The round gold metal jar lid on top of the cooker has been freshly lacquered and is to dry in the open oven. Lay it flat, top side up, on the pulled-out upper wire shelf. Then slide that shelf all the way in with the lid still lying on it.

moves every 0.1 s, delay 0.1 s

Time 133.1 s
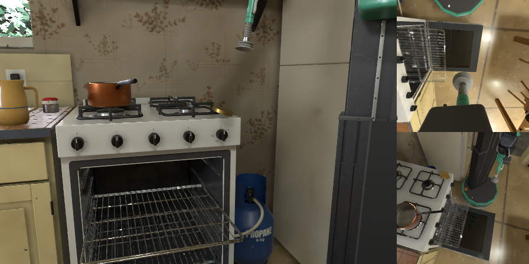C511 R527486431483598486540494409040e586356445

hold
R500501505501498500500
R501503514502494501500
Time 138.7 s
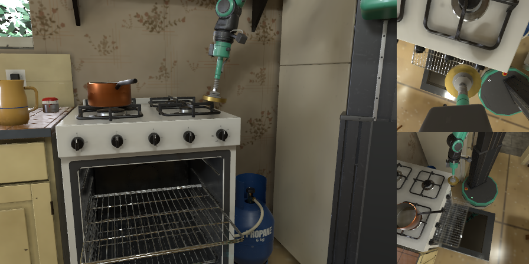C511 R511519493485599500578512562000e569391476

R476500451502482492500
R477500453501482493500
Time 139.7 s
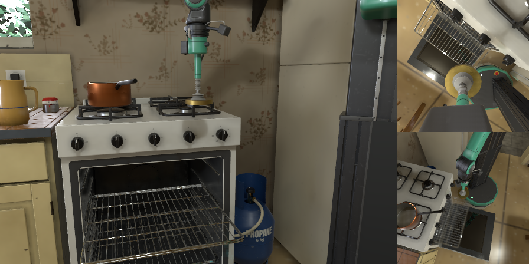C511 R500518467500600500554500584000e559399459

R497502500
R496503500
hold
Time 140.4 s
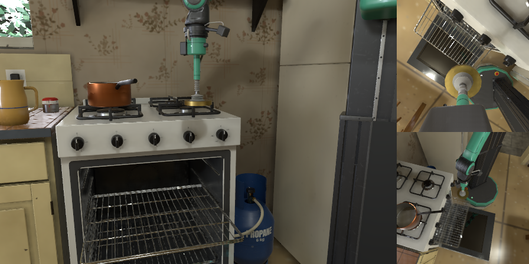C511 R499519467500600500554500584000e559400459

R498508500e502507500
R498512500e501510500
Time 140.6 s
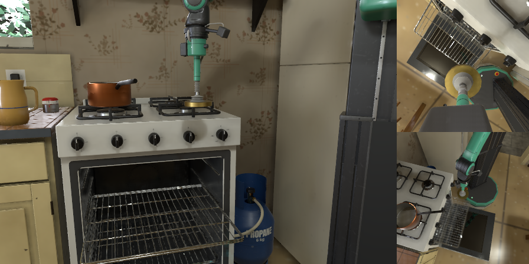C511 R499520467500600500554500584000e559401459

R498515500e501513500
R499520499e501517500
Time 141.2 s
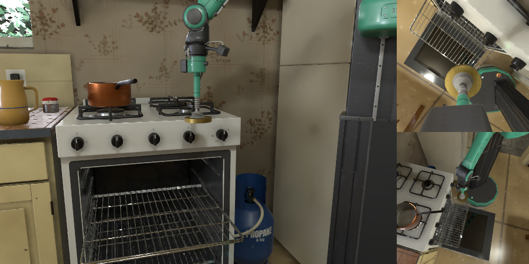C511 R499533466500600500554500584000e559413459

R498527500e501523500
R499524500e501520500
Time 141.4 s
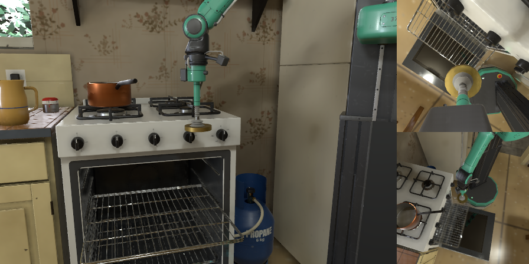C511 R499539467500600500554500584000e559419459

R499521500e501518500
R499521500e501518500
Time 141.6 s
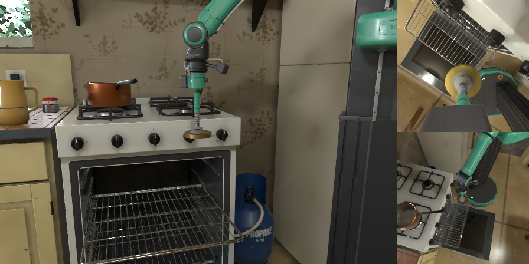C511 R499544467500600500554500584000e559423459

R498520500e501518500
R498520499e501518500
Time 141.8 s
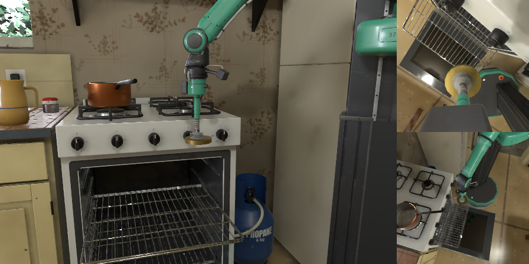C511 R499548467500600500554500584000e559428459

R499520499e501517500
R499521499e501517500
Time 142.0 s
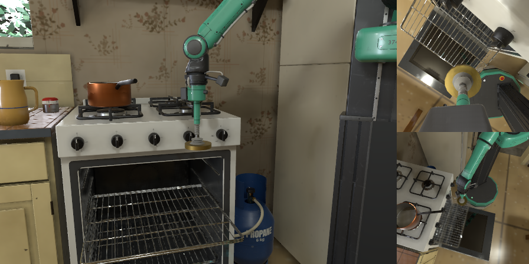C511 R499552467500600500554500584000e559432459

R499519500e501516500
R499519500e501517500
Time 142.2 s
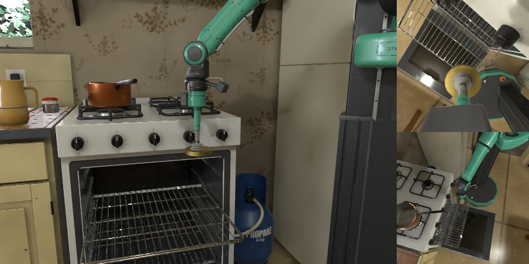C511 R499556466500600500554500584000e559436459

R498519500e501517500
R499520500e501517500
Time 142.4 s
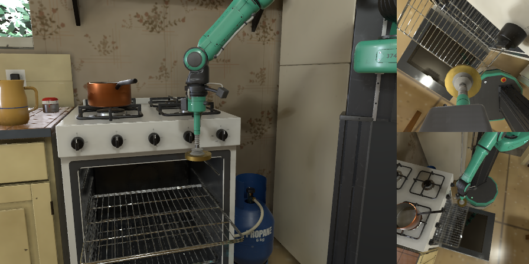C511 R499560467500600500554500584000e559440459

R498519500e501517500
R499520500e501517500
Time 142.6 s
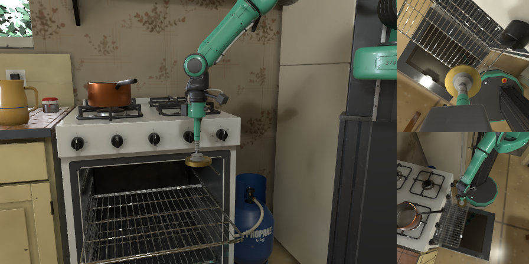C511 R499564467500600500554500584000e559444459

R499519500e501516500
R499518499e501515499
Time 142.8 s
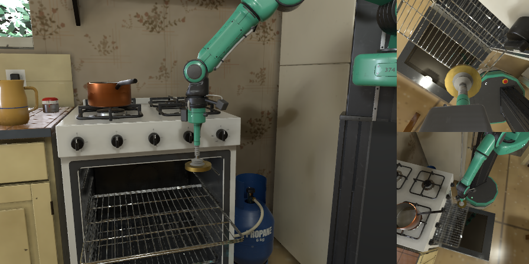C511 R499568467500600500554500584000e559448459

R499518499e501516499
R499519500e501517499
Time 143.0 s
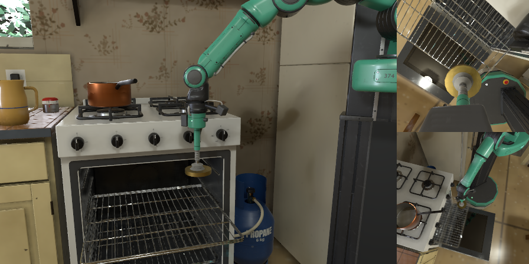C511 R499572467500600500554500584000e559452459

R499520500e501517500
R499520500e500516500
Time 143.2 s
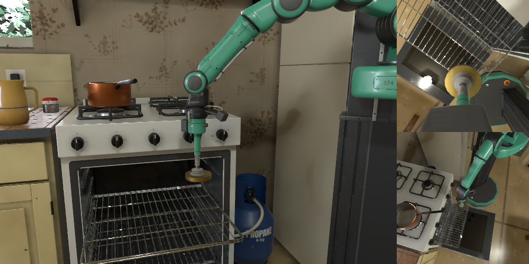C511 R499575467500600500554500584000e559456459

R498516500e501513499
R498516500e501513499
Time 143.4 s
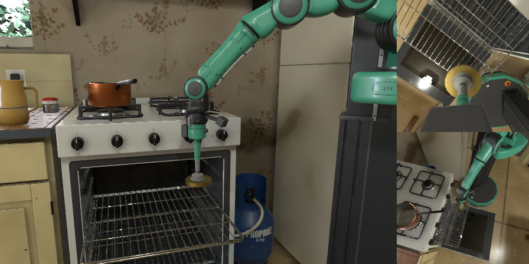C511 R499579467500600500554500584000e559459459

R499516500e501513499
R500516499e501513499
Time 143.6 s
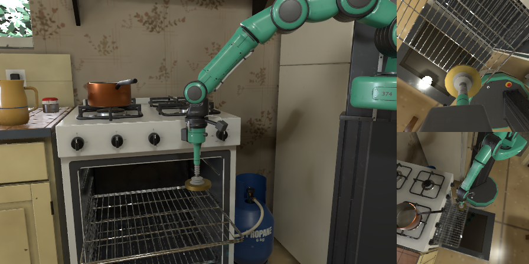C511 R499582467500600500554500584000e559463459

R499515500e501513499
R499516500e501514499
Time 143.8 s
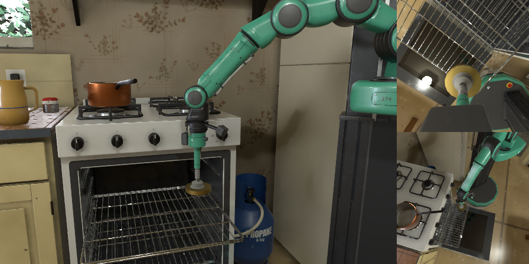C511 R499585467500600500554500584000e559466459

R498516500e501514500
R499516500e501513499
